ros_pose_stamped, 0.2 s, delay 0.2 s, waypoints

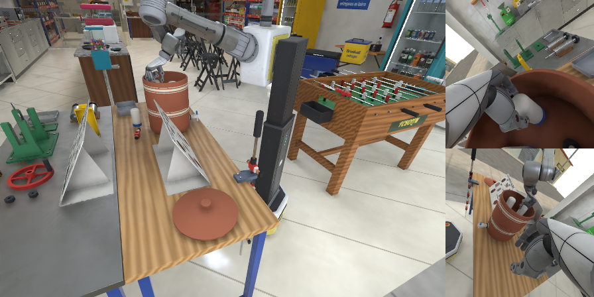R 645 19 1189, 0 0 -100, -27 96 0, 36, tips 14 25 134, 25 77 136, 6 77 136, -11 43 71. L 514 384 1087, -1 0 -100, -46 -89 0, 28, tips 14 -20 134, 15 -81 135, 7 -49 67, -12 -47 60. Base. Camera -478 1245 1481, 44 -72 -54, -84 -54 4
right_pose: {position: {x: 0.6446, y: 0.0187, z: 1.1893}, orientation: {x: -0.134, y: 0.991, z: 0.000, w: 0.001}}
right_gripper: {position: 0.0357}
right_thumb: {thumb_x: 0.0143, thumb_y: 0.0248, thumb_z: 0.1342}
right_index: {index_x: 0.0253, index_y: 0.0769, index_z: 0.1355}
right_middle: {middle_x: 0.0064, middle_y: 0.0766, middle_z: 0.1355}
right_ring: {ring_x: -0.0107, ring_y: 0.0435, ring_z: 0.0713}
left_pose: {position: {x: 0.5138, y: 0.3845, z: 1.0869}, orientation: {x: 0.971, y: -0.238, z: -0.003, w: 0.002}}
left_gripper: {position: 0.0281}
left_thumb: {thumb_x: 0.0136, thumb_y: -0.0204, thumb_z: 0.1339}
left_index: {index_x: 0.0148, index_y: -0.0808, index_z: 0.1354}
left_middle: {middle_x: 0.0070, middle_y: -0.0486, middle_z: 0.0674}
left_ring: {ring_x: -0.0115, ring_y: -0.0471, ring_z: 0.0601}
base: {forward: 0.0000, left: 0.0000, turn_left: 0.000}

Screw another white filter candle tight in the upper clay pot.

right_pose: {position: {x: 0.6446, y: 0.0180, z: 1.1892}, orientation: {x: -0.134, y: 0.991, z: 0.000, w: 0.001}}
right_gripper: {position: 0.0356}
right_thumb: {thumb_x: 0.0146, thumb_y: 0.0249, thumb_z: 0.1343}
right_index: {index_x: 0.0251, index_y: 0.0773, index_z: 0.1350}
right_middle: {middle_x: 0.0065, middle_y: 0.0765, middle_z: 0.1356}
right_ring: {ring_x: -0.0106, ring_y: 0.0435, ring_z: 0.0714}
left_pose: {position: {x: 0.5152, y: 0.3838, z: 1.0876}, orientation: {x: 0.971, y: -0.240, z: -0.002, w: 0.003}}
left_gripper: {position: 0.0134}
left_thumb: {thumb_x: 0.0126, thumb_y: -0.0333, thumb_z: 0.1319}
left_index: {index_x: 0.0168, index_y: -0.0668, index_z: 0.1334}
left_ring: {ring_x: -0.0116, ring_y: -0.0472, ring_z: 0.0602}
base: {forward: -0.0002, left: 0.0000, turn_left: 0.000}
